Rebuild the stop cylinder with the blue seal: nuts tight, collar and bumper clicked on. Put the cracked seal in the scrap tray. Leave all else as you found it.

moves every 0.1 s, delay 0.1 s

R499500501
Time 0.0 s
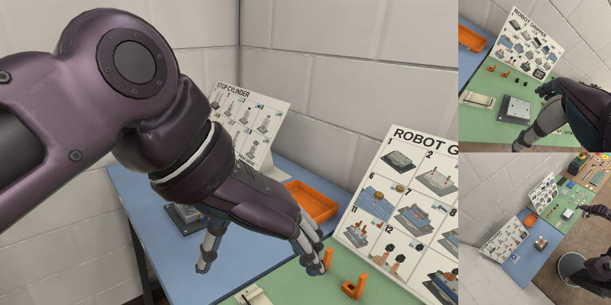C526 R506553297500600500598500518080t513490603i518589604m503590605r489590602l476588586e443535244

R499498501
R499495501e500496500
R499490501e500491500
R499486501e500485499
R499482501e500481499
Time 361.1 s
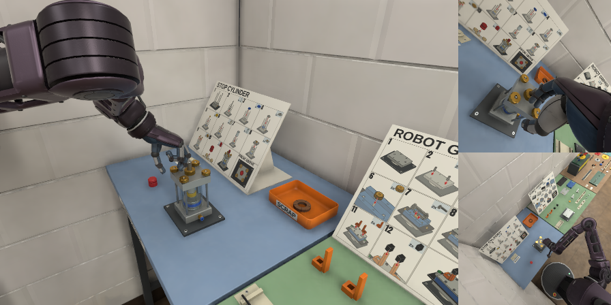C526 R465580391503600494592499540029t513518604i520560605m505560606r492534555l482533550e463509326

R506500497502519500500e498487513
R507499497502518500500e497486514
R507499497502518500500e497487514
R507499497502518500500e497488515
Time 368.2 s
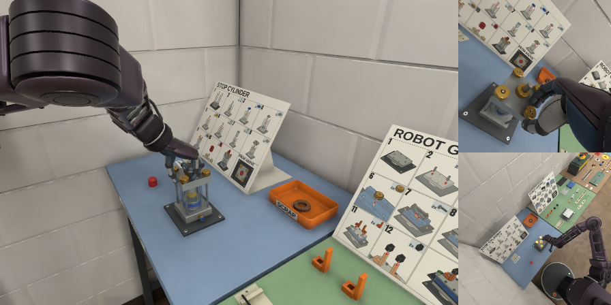C526 R472585388500600500586500551029t513518604i519560605m505560605r492534555l482533550e461508317

hold
hold
hold
Rt500505500i500495500m500496500
hold
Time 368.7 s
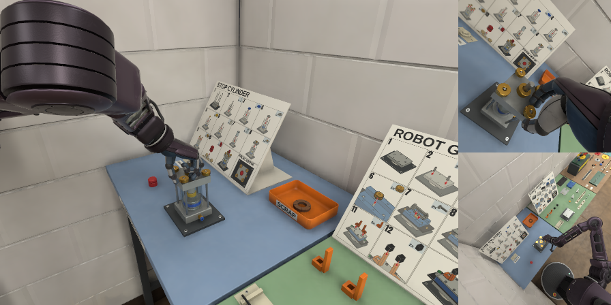C526 R472585388500600500583500555029t513518604i519560605m505560605r492534555l482533550e461510315

Rt500505500i500495500m500496500
Rt500504500i500495500m500496500
Rt500504500i500495500m500496500
Rt500499500i500495500m500496500
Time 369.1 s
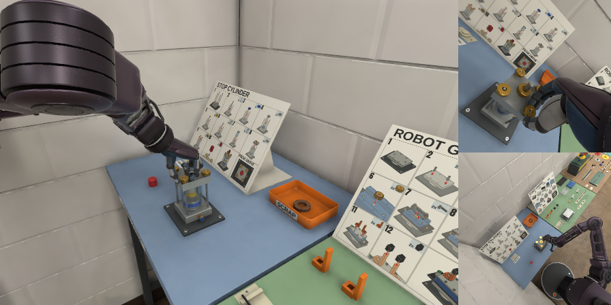C526 R472585387500600500583500555019t513523605i520555605m505555605r492534555l482533550e461510315

Ri500500499m500496501
Ri500500499m500495500
Rm500495500
Rt501513496i499493498m500495497r500500499l500500499
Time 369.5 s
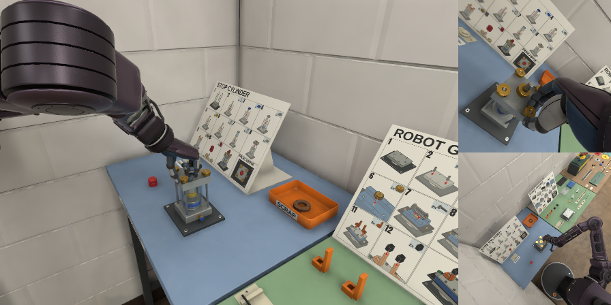C526 R473585388500600500583500555017t512522605i520554605m505551606r492534555l482533550e461510315

Rt502522493i499488497m500492495r500500497l501500498
Rt502523492m499491494
R498499500500508499500t503524491i498487496m499489494l501500498
R499499501500521499500r500500498l500500498
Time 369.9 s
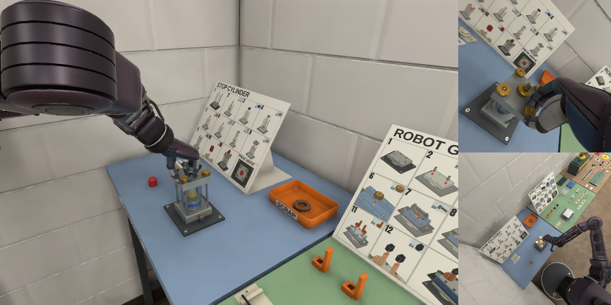C526 R472585387500600500584500555013t512525604i521552605m505550605r492534553l483533548e461510315

R499499501500532500500m500490495r500500498l500500498
R499499502500535500500t504524490i497486495m500489495r500500498l500500498
R499499501500536500500t507528488i497485494m500487494r500500498l500500498e504492536
R499499501500535500500t509525490i497488495m499488494r500500498e500480542
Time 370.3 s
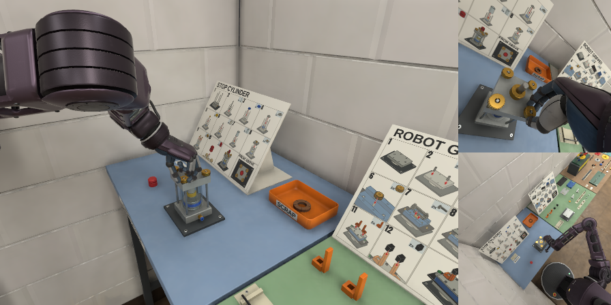C526 R472585388500600500599500516011t507526604i520550605m505551605r492533551l482533546e463511323

R499499500499529500500t512528488i497487494m498485492r500500498l500501498e498480536
R498498500499516499500t514531485i497486494m498484491r500501498
Rt516532484i497485493m500484491
Ri497484493m501486493l500501499
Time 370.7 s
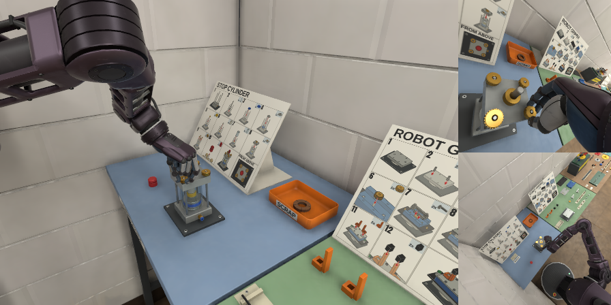C526 R472585387500600500599500484009t505528603i520550605m505549604r492534548l482534544e463505335

Ri497482492r499501499
Rt511524490i499486494m499490495
Rt502508498i499495498m498497498r500501500
R499498505t498498500i499501500m499502500r501499501l500499501
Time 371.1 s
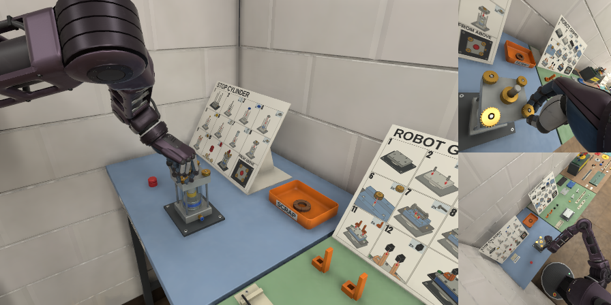C526 R472585386500600499599499484009t508528603i520551605m507548604r491535547l482535543e463505335

Rt498496500i499503500m500504500
Rt500495500i499505500m500506500
Rt504493501i500507500m500510500r500500502l501499502
Rt506493501i501505500m499510500r499501504l501499504
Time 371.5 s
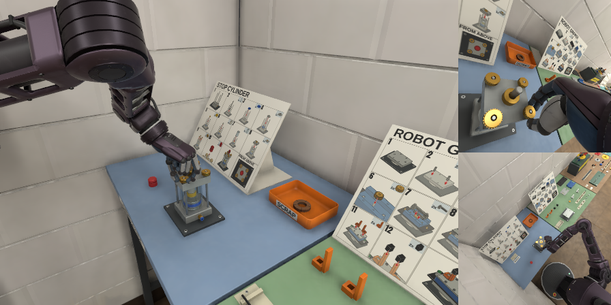C526 R472585387501600500599499484019t506523603i519556605m506553605r493534548l482534544e463505336

Rt505497501i501502500m499506501r499500504
R499500500500499500500m499501501r500499503
R499500500500494500500t502501500r500499503l500500502e498493498
R499499500500486500500r500500502
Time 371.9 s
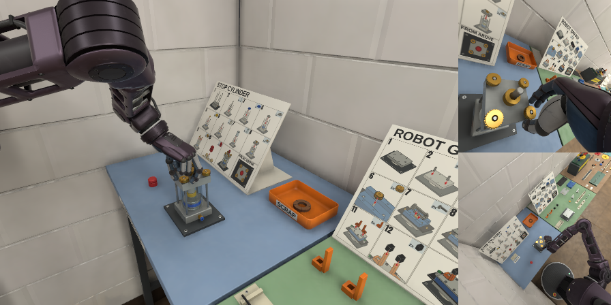C526 R472585388500600500599500485028t511519604i520559605m505560605r492533553l483533548e463505336

R499499500500473500500e497493479
R498499500500462501500r500500501l500500501e498503463
R498500500500456501500r500500501e498517450
R499500500500458500500e497527447
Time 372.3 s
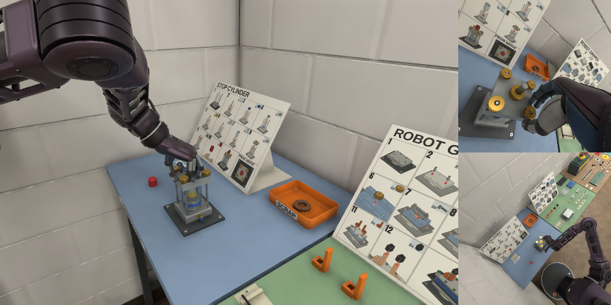C526 R472585388500600500597500525027t513519604i520559605m505560605r492533555l482533549e462503328

R500499500501472499500
hold
hold
R499500501500500500500
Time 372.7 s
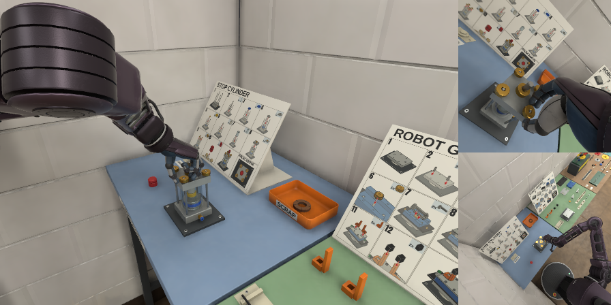C526 R472585387500600500584500554027t513519604i520559605m505560605r492533555l482533550e461510315

R499500500
Rt500504500i500495500m500495500
hold
Rt500504500i500495500m500494500
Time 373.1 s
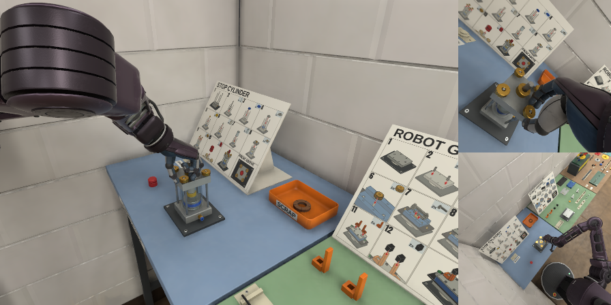C526 R472585387500600500584500554023t513521604i520557605m505557606r492533555l482533550e461510314

Rt500504500i500495500m500494500
Ri500495500m500494500
Rt500499500i500499500m500494500
Rt501507498i499495498m500496498
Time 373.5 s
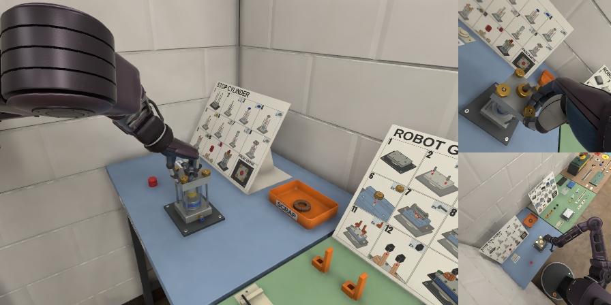C526 R473585388500600500584500554016t512523605i520553606m505551606r492533555l482533550e461510314

Rt503525491i498487495m500489494r500501498l500501499
Rt504533485i498483493m499486491r500500497l501500498
hold
R499499501500507500500t504531485i497483493m500485492r500500498l501500498e502506501
R500500501500520500500t505532484i495482493m502485492r500500498l500500498
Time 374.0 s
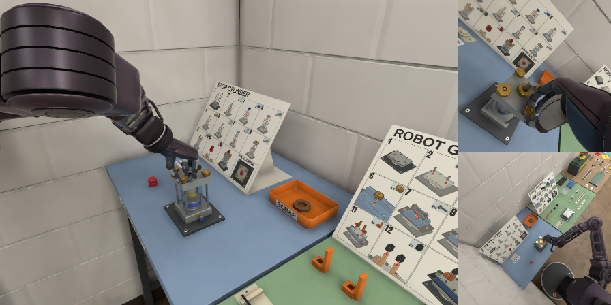C526 R472585387500600500584500554010t512527604i522551605m502549604r492534553l483533548e461510314

R500500501500530501500t505536480i494480491m501483490r500500498l500500498
R498500502499535500500t506540476i494478489m498480488r500500498l500500498e506496533
R499500501499536500500t510540475i495477488r500500498l500500498e503483541
R500500501500536500500t510539476i493481490r500500498e500477544
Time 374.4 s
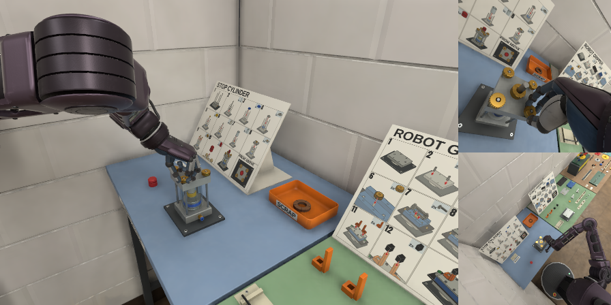C526 R472585387500600500599500517009t507528603i523549605m503549605r492534550l483533546e463512322

R499499502500529500500i494479489r500501498l500501498e498478537
hold
R499499502499505500500t515535478i494480490m498480488
hold
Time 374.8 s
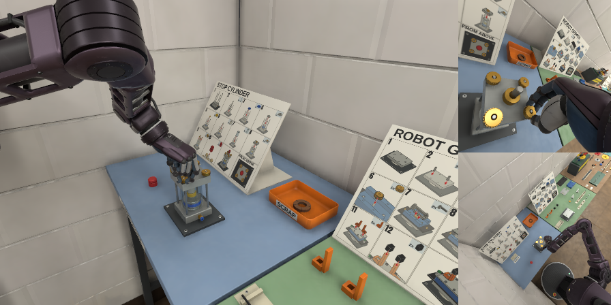C526 R472585387500600500599500485005t502531601i521549605m506549605r492534548l482534543e463505335

R498499501500500500500t518535478r499501499l500501499
hold
hold
R499499502t514528486i496484493m499485491
Rt505510497i498494498m500495498
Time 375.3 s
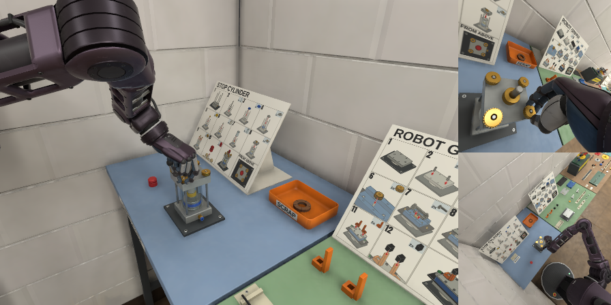C526 R472585387500600500599500485005t503531601i521549605m505548604r491535547l482535543e463505336

Rt500499500i499501500m500501500
Rt499497500i498504500m500503500
Rt500496500i500505500m500504500
Rt506483501i501517500m500517500r500499504l500499501
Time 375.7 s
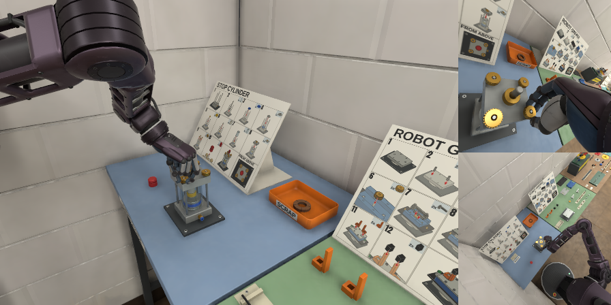C526 R472585387500600500599500485010t502528602i522551605m505550605r491535547l482535543e463505336

R499499501t510480502i499517500m500519500r500499503l500498504
Rt509486502i498511500r500499506l500499503
Rt505496501m500504500l501499505
Ri499499500m500498500r500500504
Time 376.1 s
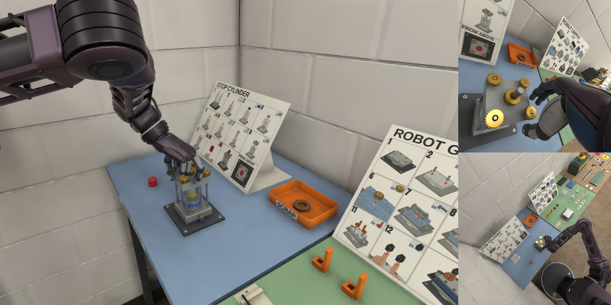C526 R472585388500600500599500485044t510511604i521567605m505568605r491534551l482533545e463505336

R498498500t501502500
R498487501e495483502
R497476503500499500500r500500501l500500501e489468505
R489471515500494500500l500500501e485462514
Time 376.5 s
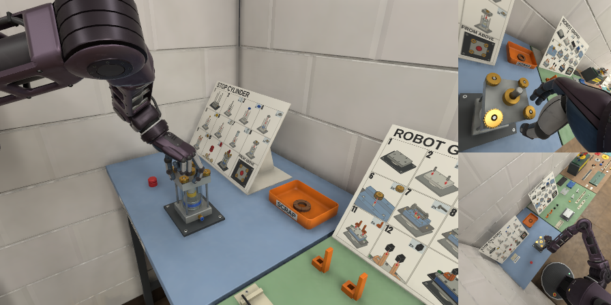C526 R472584388499600500599501485042t512512604i520567605m505567605r491534555l482533549e462503336

R479474528500488500500l500500501e487471520
R471484540500483500500e490484529
R468493545500481500500e493494534
R466499546500479500500e493499537
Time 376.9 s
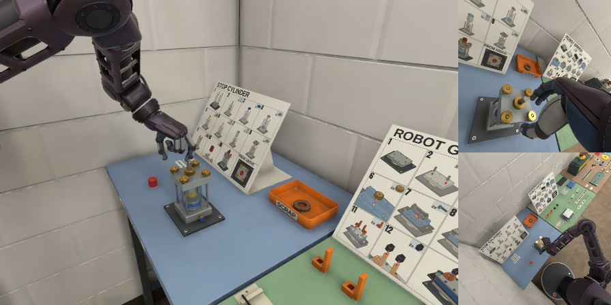C526 R466574397500600500600500499042t512512604i520567605m505567605r491534556l482533550e457491343

R466500547500479500500e492501537
R466502546500479500500e491503536
R466504546500480500500e493510534
R467511545501480500500
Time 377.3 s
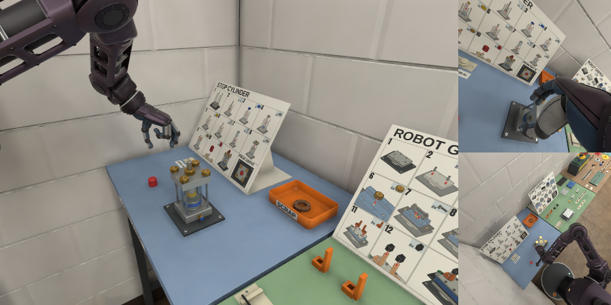C526 R452574415500600499596500527042t512512604i520567605m505567605r491534556l482533550e453491358

R468522543501481501500
R474536534500485501500
R481547525500489500500
R489555513501494500500e503553520
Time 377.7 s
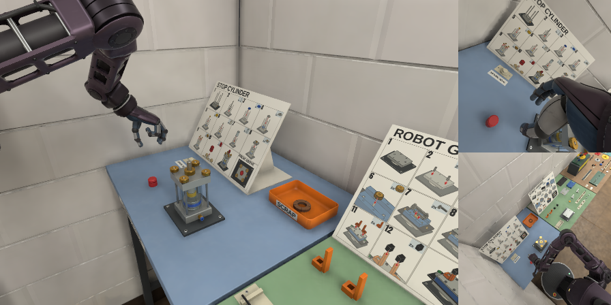C526 R440582431499600499587501550042t512512604i520567605m505567605r491534556l482533550e451500372

R495556505
R499549500501500500500
R500536499e502536502
R499519499
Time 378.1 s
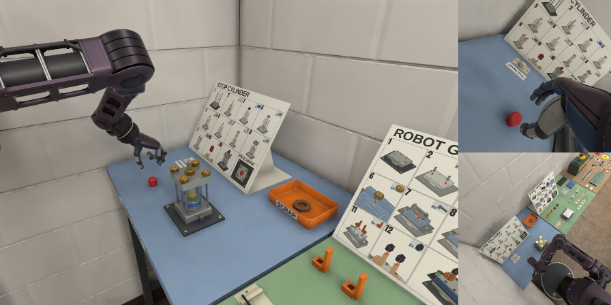C526 R437603435499600499584501555042t512512604i520567605m505567605r491534556l482533550e451519379

hold
hold
hold
R499500500
R499505500
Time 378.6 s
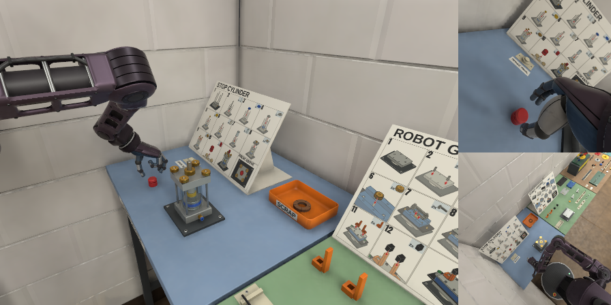C526 R437608435500600500584501555042t512512604i520567605m505567605r491534556l482533550e452524378

R498512501
R497518501
R497519501e500524498
R498515500e501522496
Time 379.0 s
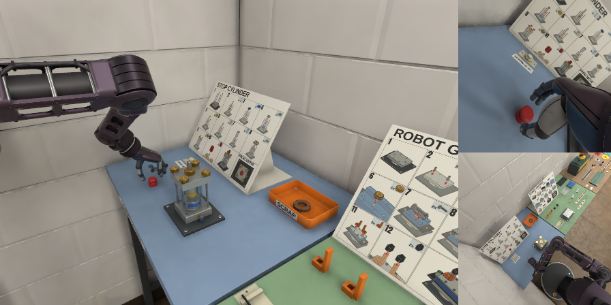C526 R437613435500600500584501555042t512512604i520567605m505567605r491534556l482533550e451527379

R499508499e501514496
R499502499501499499500
R499500500
hold
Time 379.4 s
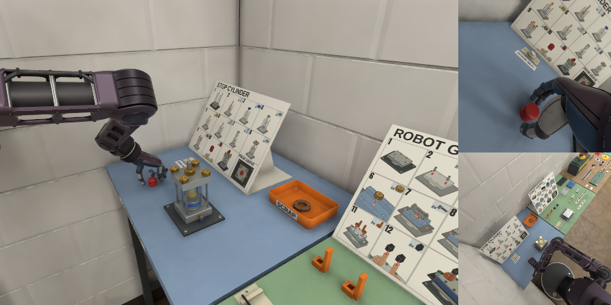C526 R437616435500600500583500555042t512512604i520567605m505567605r491534556l482533550e452533378

Rt500505500i500495500m500495500
hold
Ri500495500
Rt500503500i500496500m500496500
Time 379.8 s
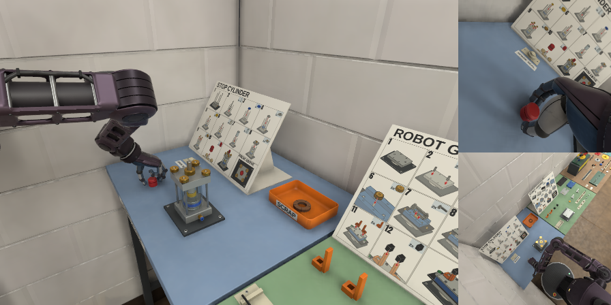C526 R437616435500600500583500555034t512516604i520562605m505562605r491534556l482533550e452534378

Rt500503500i500496500m500496500
Ri500496500m500496500
Rt500503500i500496500m500496500
Rt500503500i500496500m500496500
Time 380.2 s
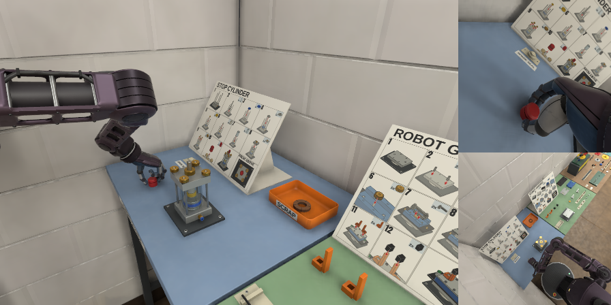C526 R437616435500600500583500555026t512519604i520558605m505558605r491534556l482533550e452534378

Rt500503500i500496500m500496500
Rt500499500i500498500m500501500
Rt501505499m500498499
Rt501511498i499497499m500496498r500500497l500500498
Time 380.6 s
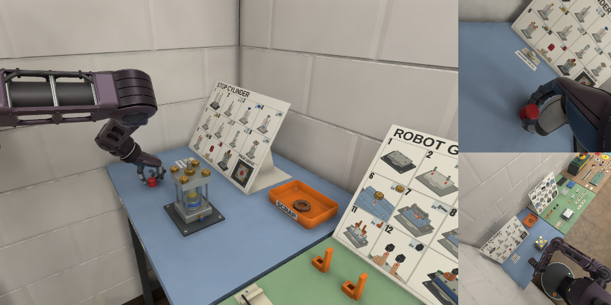C526 R437616435500600500583500555024t512519604i521555605m505556605r491534556l482533550e452533378

R499498500t502516496i498494498m500493497l501500498
R499488500t501514497m500494498
R499476500t501514497i499492498m500492498r500500498l501501498
R500460500r500500498e505470496
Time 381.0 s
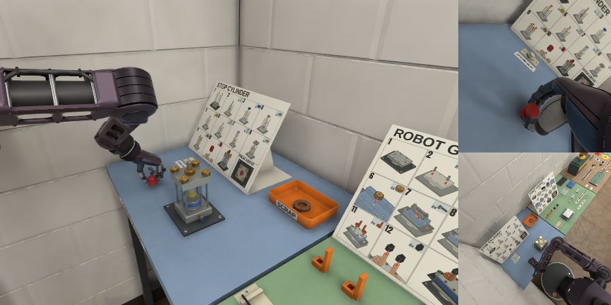C526 R437613435500600500583500555021t513521604i520555605m505556605r492534553l483533548e452533378

R500449500r500500498l500500498
R500443500t501514496i499493498r500500498l500500498e502457493
R501443498e501455489
R506444493r500500498l500500498e498447485
